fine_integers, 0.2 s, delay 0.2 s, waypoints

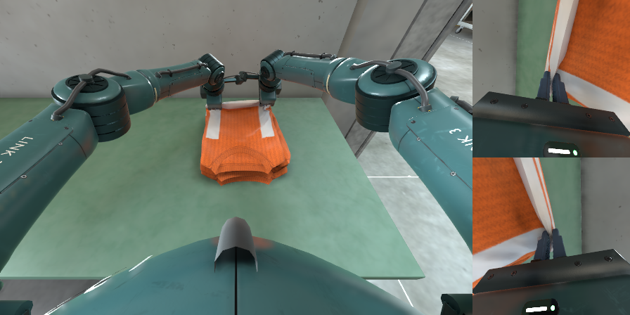R 739 -100 902, 54 2 -84, 84 3 54, 8. L 727 73 895, 53 2 -85, -85 -3 -53, 7. Base. Head 0 48. Camera 108 0 1282, 67 0 -74, 0 -100 0
73923,-9976,90216,18683,19357,5711,779,72679,7294,89500,-19353,18608,-5377,694,0,0,0,-10,8378

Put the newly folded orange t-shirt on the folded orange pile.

75180,-10056,87900,18563,19091,5921,781,73940,7443,87155,-19155,18432,-5582,544,-5,0,0,-14,8377
